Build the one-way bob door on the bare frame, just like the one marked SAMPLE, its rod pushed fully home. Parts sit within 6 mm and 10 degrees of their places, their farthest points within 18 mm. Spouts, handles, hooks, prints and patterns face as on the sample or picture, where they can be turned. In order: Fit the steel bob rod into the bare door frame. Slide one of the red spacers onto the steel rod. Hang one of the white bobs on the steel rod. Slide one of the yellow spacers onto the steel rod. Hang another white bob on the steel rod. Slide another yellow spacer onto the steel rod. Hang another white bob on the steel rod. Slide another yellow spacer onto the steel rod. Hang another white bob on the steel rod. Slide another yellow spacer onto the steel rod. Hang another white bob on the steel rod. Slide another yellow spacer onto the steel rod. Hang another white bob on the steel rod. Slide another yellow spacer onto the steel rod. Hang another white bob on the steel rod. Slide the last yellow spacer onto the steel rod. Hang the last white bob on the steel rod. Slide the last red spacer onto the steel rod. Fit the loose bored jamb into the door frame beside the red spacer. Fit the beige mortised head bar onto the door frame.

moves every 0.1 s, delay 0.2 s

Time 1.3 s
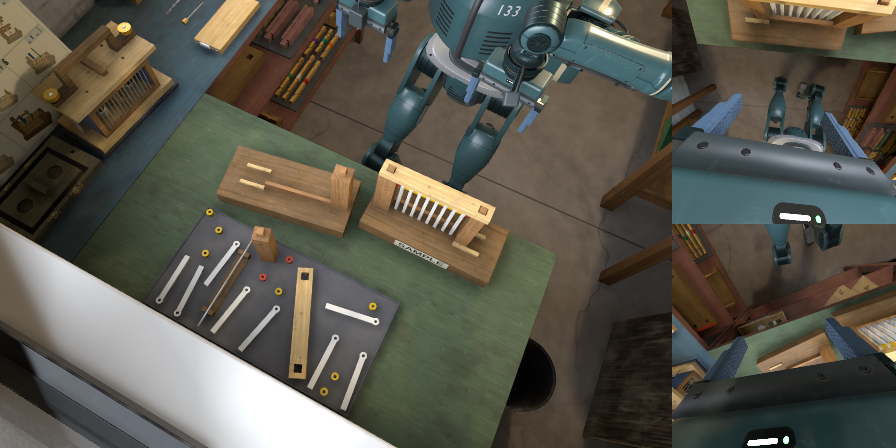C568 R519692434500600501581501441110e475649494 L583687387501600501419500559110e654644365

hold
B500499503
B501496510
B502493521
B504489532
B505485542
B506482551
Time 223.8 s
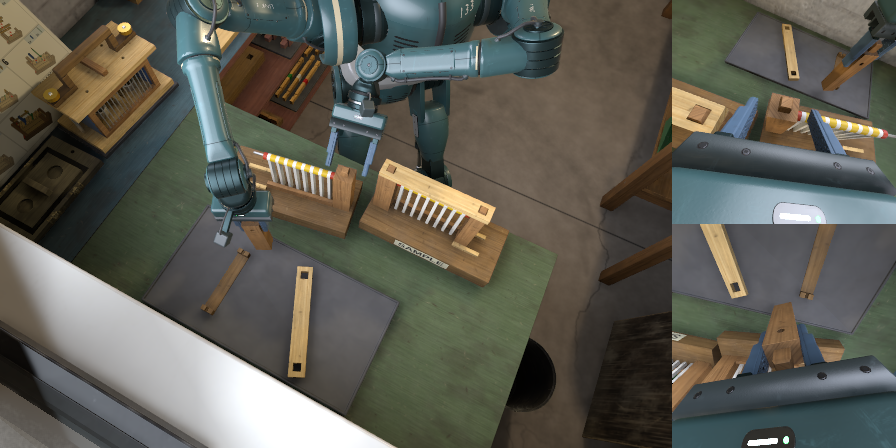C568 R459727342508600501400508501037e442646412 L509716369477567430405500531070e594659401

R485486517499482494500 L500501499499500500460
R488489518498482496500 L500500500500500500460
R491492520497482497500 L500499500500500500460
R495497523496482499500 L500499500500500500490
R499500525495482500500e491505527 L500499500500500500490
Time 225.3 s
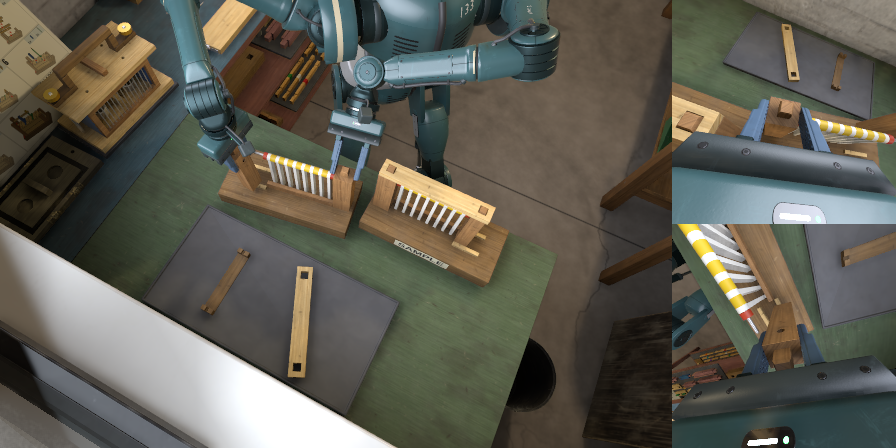C568 R451721379510600501449506414037e429650451 L509717367477567429405500531042e593660401

R501504509500491504500
R501503504500494502500
R500502501
hold
R501500500
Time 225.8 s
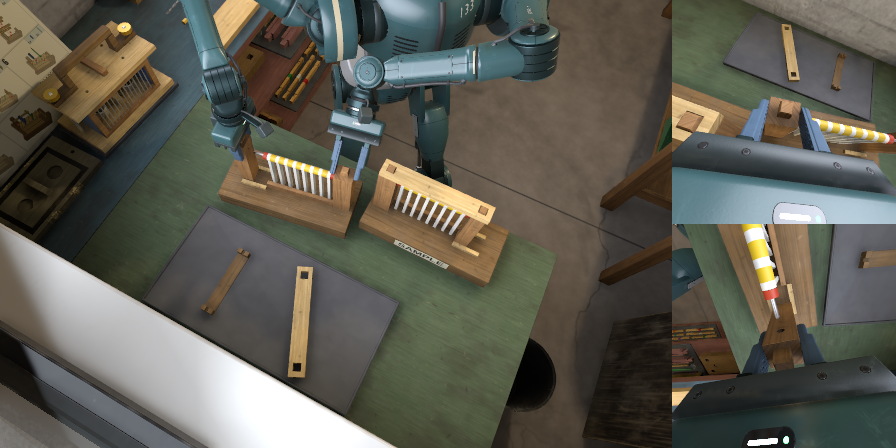C568 R451723387500600500469500405037e431649457 L509717367477567429405500531042e593660401

hold
hold
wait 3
R499501498503500499500
R499502496506500498500
R499503495508500498500
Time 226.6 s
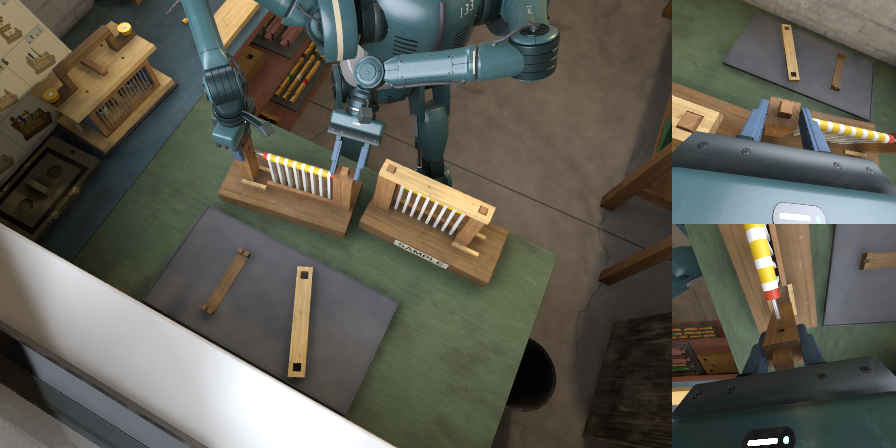C568 R451724387500600500469500405037e431649457 L509717367477567429405500531042e593660401

R499503496507500498500
R500503497505500498500
R500503498
R499501498
R499500498499500501500
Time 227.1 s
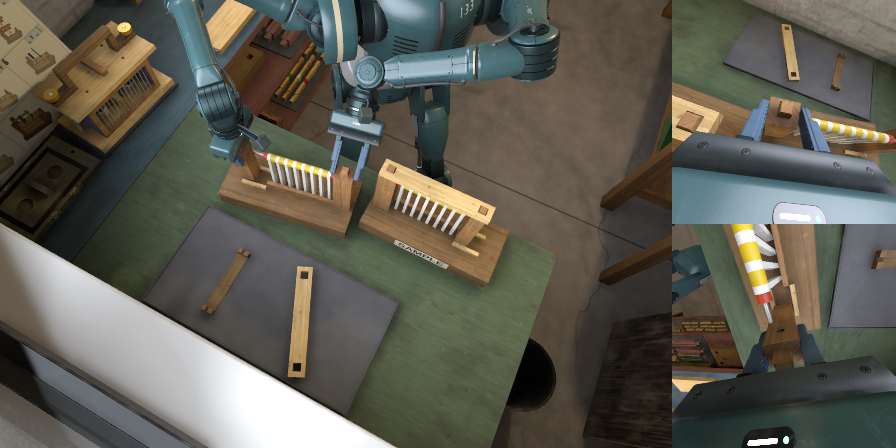C568 R451725385504599512469513406037e429651449 L509717367477567429405500531042e593660401

R501501500497500501500
R502502503494500502500
R502502505492500502500
R502503506492500502500
R501504504495500502500
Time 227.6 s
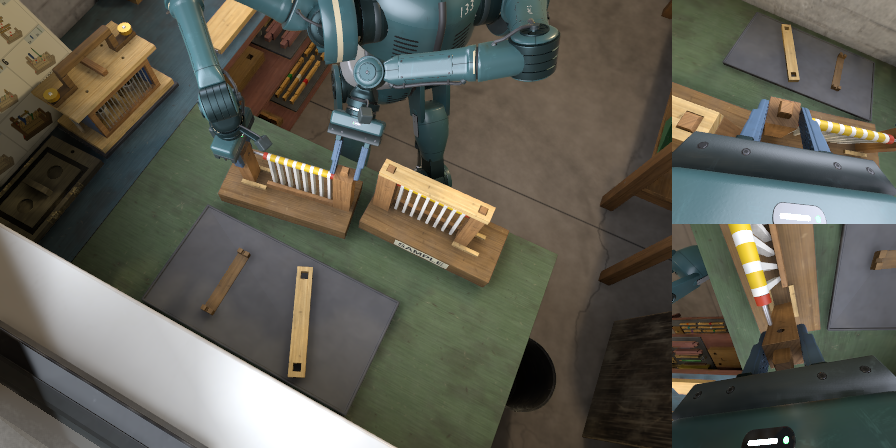C568 R451726385503600509469509405037e429651450 L509717367477567429405500531042e593660401

R501504502498500501500
hold
hold
R501500500
R503500499
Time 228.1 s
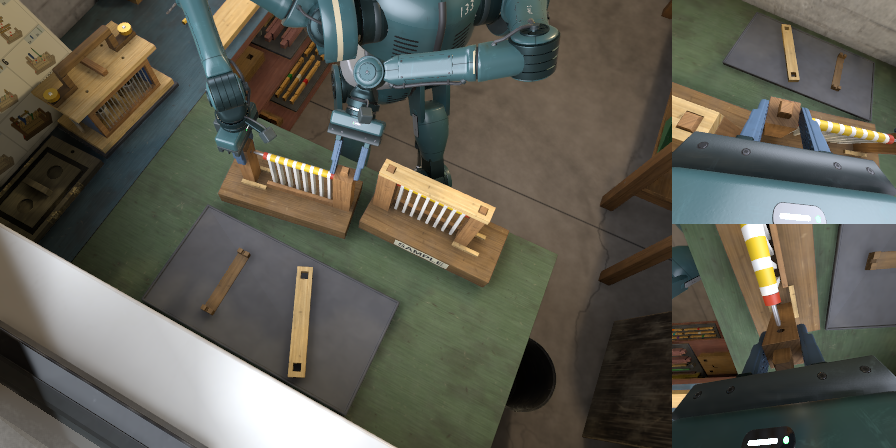C568 R452728387500600501469501405037e430649455 L509717367477567429405500531042e593660401

R506499498
R507499498
R508499498
R509500497
R511500496
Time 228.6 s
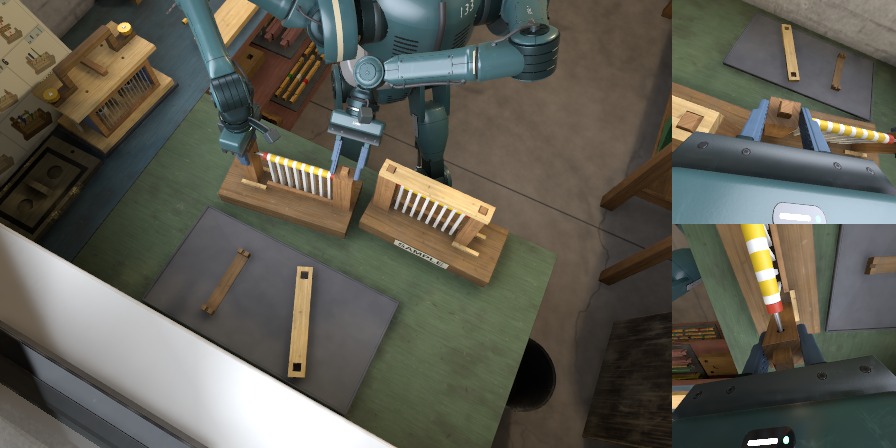C568 R454728386500600501469501405037e430649454 L509717367477567429405500531042e593660401

R512499496
R510499497
R507499498
R505499498
hold
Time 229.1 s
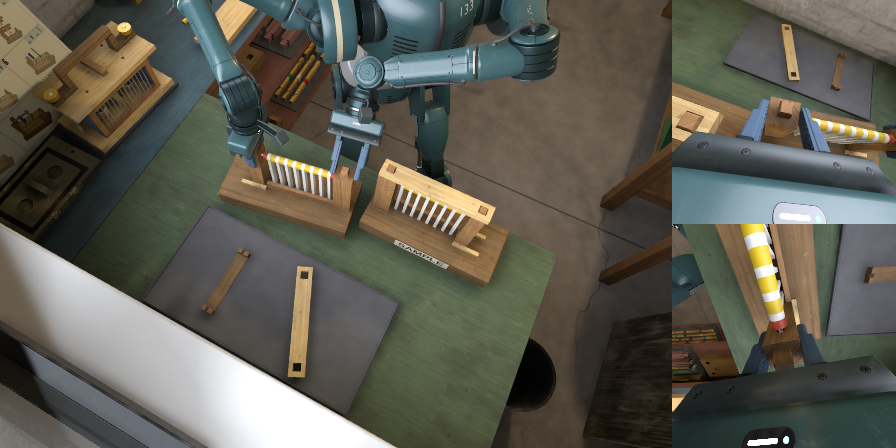C568 R458728385500600501469501405037e429650451 L509717367477567429405500531042e593660401

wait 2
R503499499
hold
R503500499
hold
R501500500
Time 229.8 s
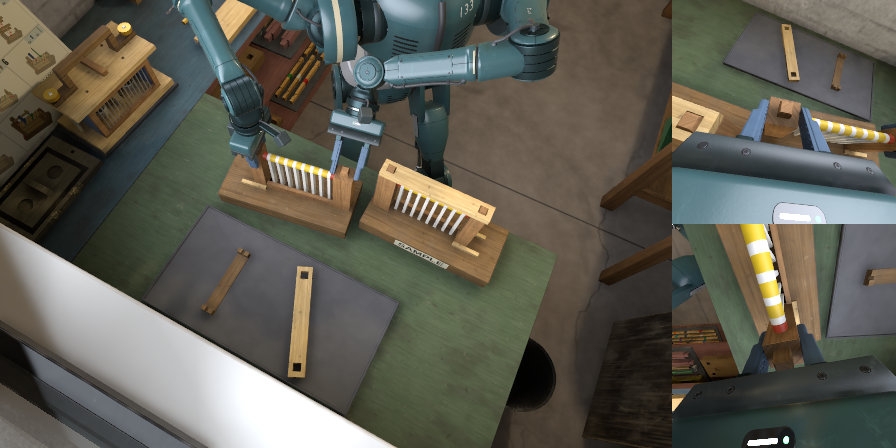C568 R459728385500600501469501405037e429650450 L509717367477567429405500531042e593660401

R500500500
hold
hold
R500500500500500500521 L501499500500499500525
hold
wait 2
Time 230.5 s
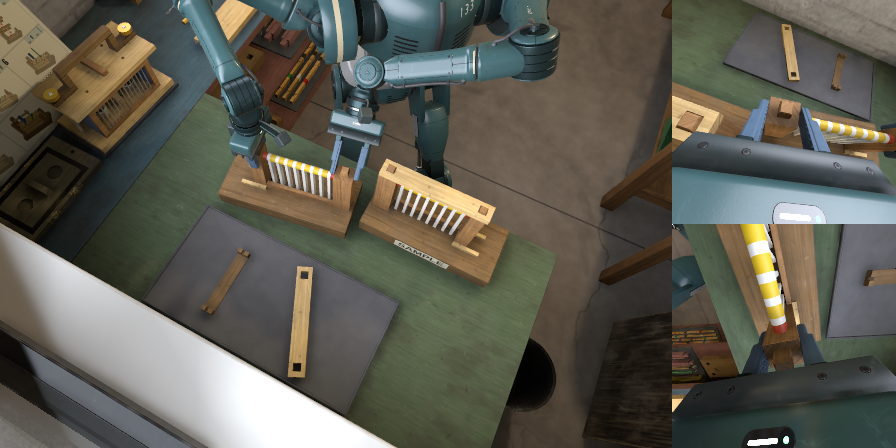C568 R459728385500600501469501405039e429651450 L509717367477567429405500531046e593660401

hold
hold
R500498500 L500499502
R500493500 L501496505
R500485500 L504491510
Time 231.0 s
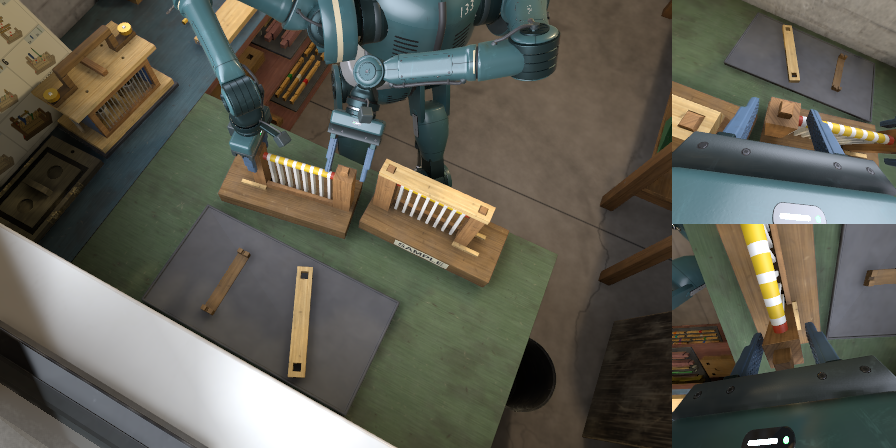C568 R459728385500600501469501405058e429651450 L509717367478567429405500530067e593660401

R500475501 L509485514
R500466501500501500500 L517482515
R501459501499502499500 L527483512
R502460497498505498500 L537485506
R503467491497510498500e506491503 L545488499
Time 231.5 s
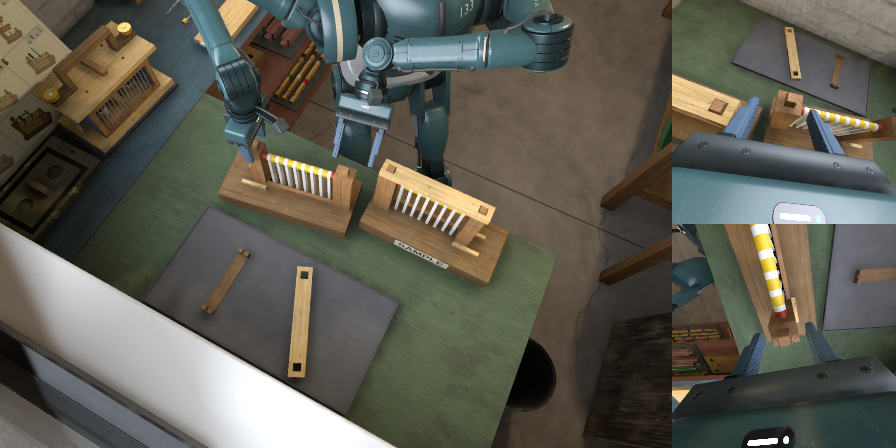C568 R459715385501600501468501405058e430649453 L514710374477567429405500531067e597655402

R506481482496513497500e505491493 L546491495
R509496472495515496500 L543493495
R510510463494516496500 L533495496
R511519458493517496500 L521497497
R512524455493517496500 L511499498
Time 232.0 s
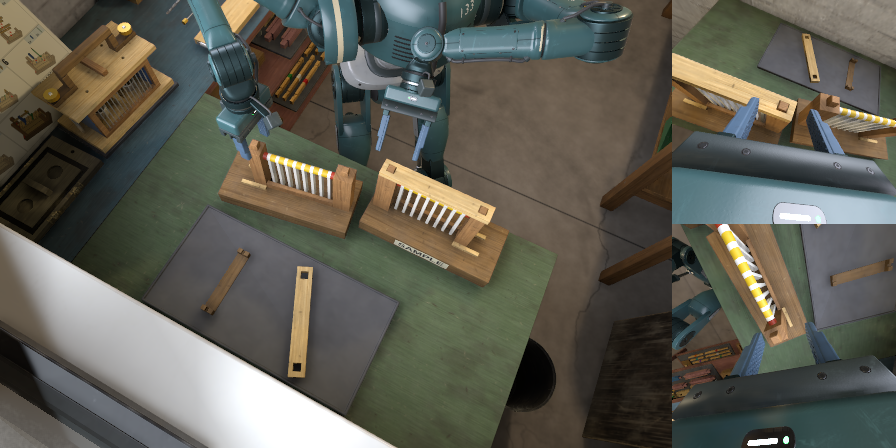C568 R462704375505600493448496415058e433645451 L537705373477567429405500530067e621651404

R513525454493516496500 L504499499
R513524454493516496500 L501500499
R513524454493517495500
R513524455493517495500e514497463
R513525455493516496500
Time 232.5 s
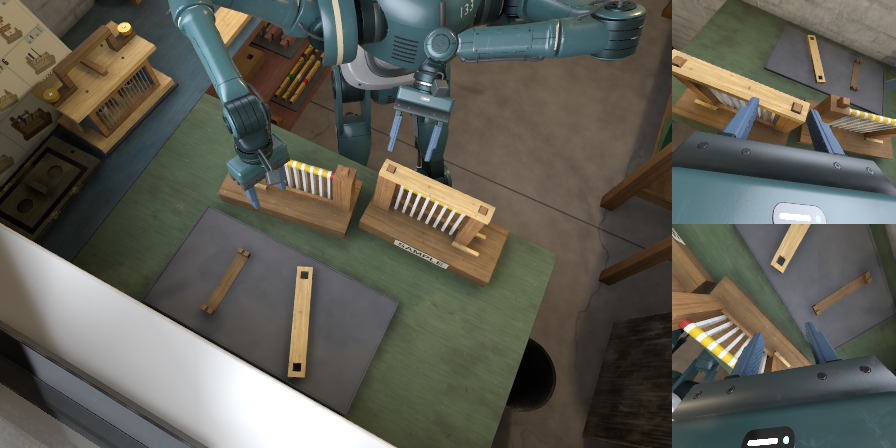C568 R469717351508597479424492436058e434646432 L542704373478567429405500530067e627651405

R513524454492516496500
R513524454492517496500
R513524455493517495500
R513524455493516495500
R512524455493516496500e524514462
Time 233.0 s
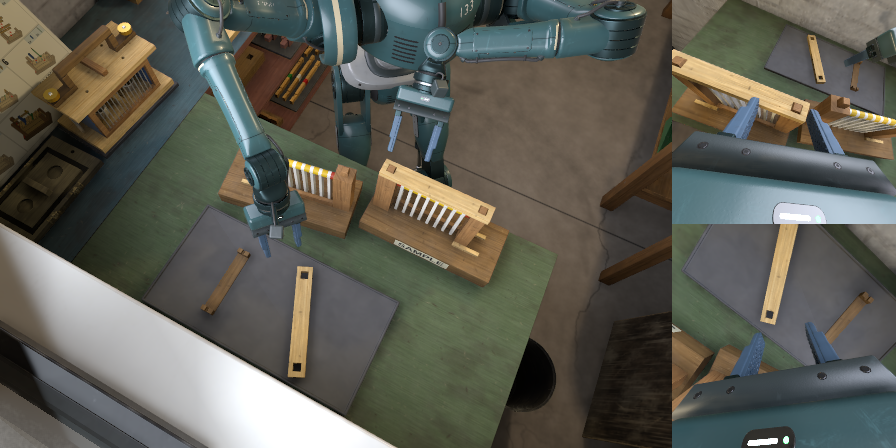C568 R476730327506594465407493465058e444645410 L542704373478567429405500530067e627651405

R512523455493517496500e520522464
R511522457493516496500e523521467
R510520462494514497500e523520471
R509516470495510497500e517518479
R505510481496507498500e512512487
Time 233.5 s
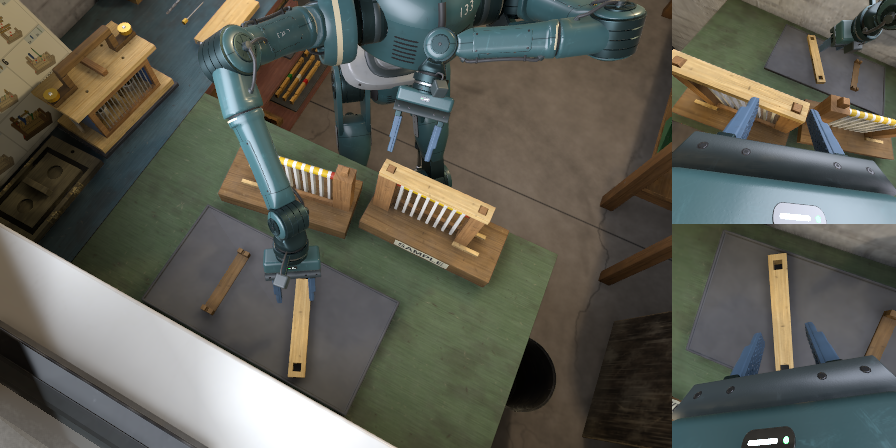C568 R482743304500589454400498495058e457653390 L542704373478567429405500530067e627651405

R502505490498504499500
R501501495
hold
hold
hold
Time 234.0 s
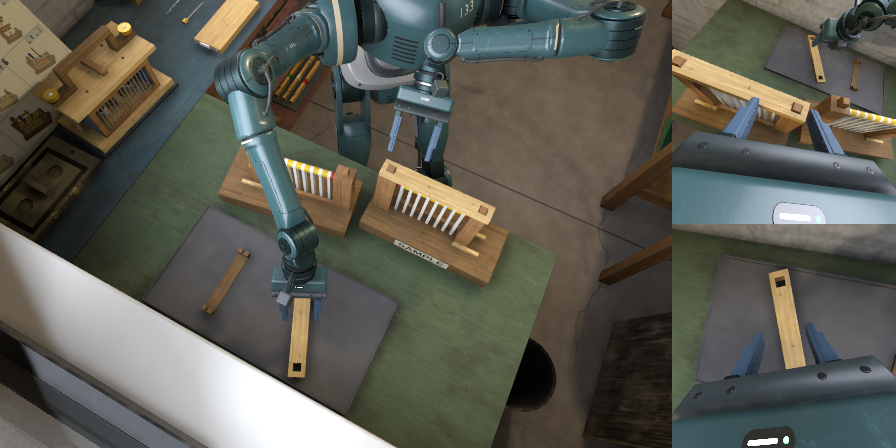C568 R484747296498587450400500505058e463659383 L542704373478567429405500530067e627652405

hold
R499504500
R499510500
R499517500500501500500
R499522500
R499525501e502514493
R498524501499501500500e499516494
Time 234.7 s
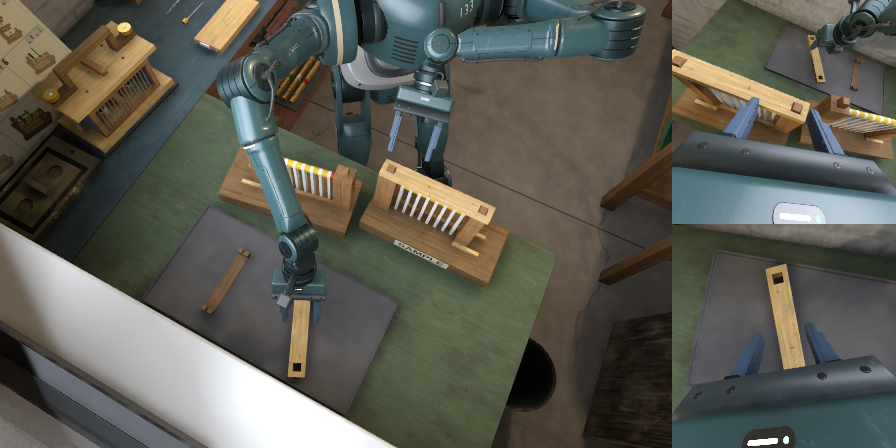C568 R483752296498587450400500505058e464660382 L542704373478567429405500530067e627651405

R498519500e502511495 L500500500
R499512500e505505496
R500505500e504501498
hold
hold
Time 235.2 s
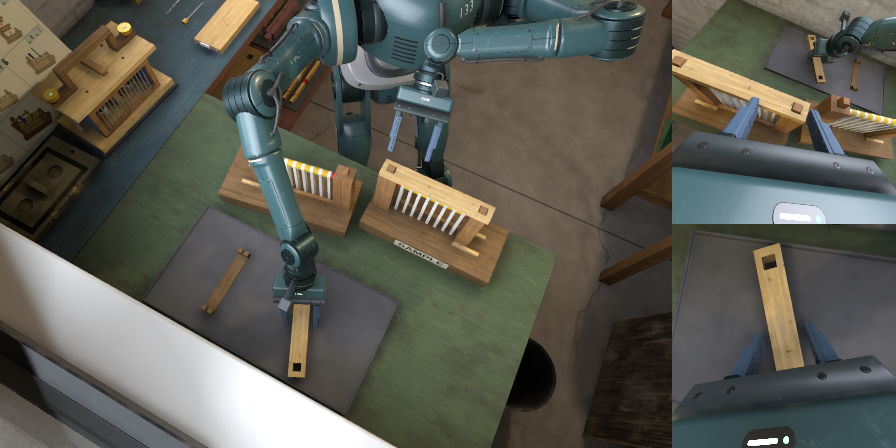C568 R482762296497586450400500506058e466666379 L542704373478567429405500530067e627651405

R500500500500500500460
R500500500500500500460
R500501500500500500460
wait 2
R500500500500500500460
R500500500500500500460
hold
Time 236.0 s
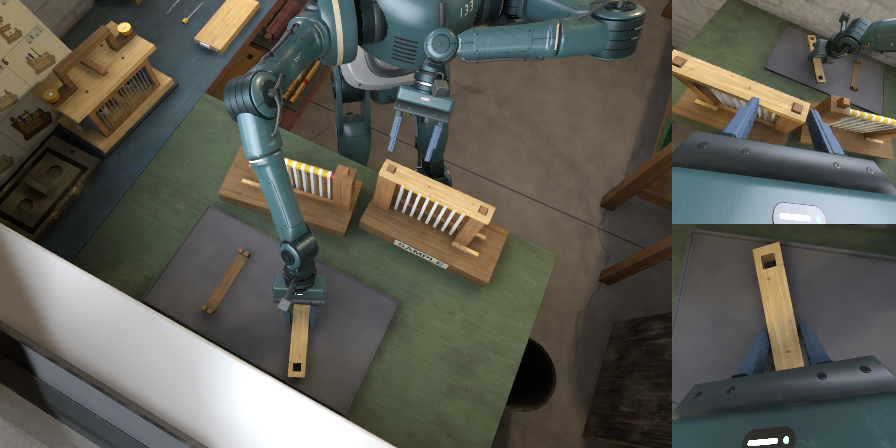C568 R482762296497586449400500506041e466666379 L542704372478567429405500530067e627652405

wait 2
R500495501
R500488503500499500500
R499478508500495501500
R497472515501492501500
R496467523501488500500
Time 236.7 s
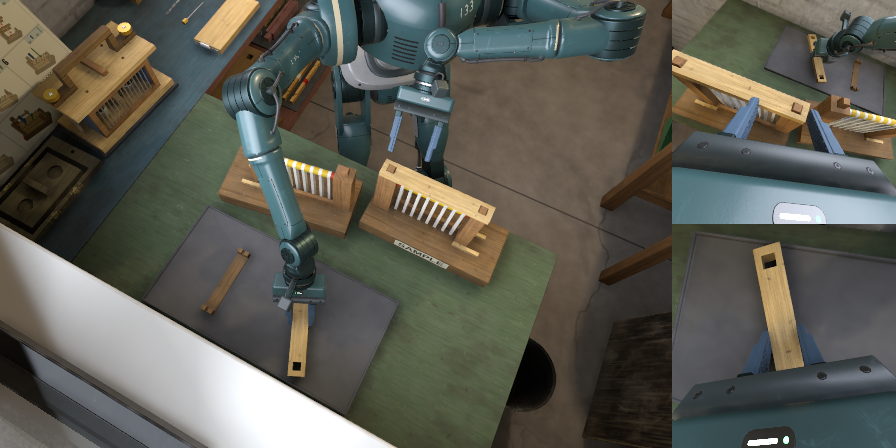C568 R482760297497586449400500506036e465665380 L542704372478567429405500530067e627652405

R496465530500485500500
R495465534500483500500
R495465536500482500500
R495466536501481500500
R495466536501481501500
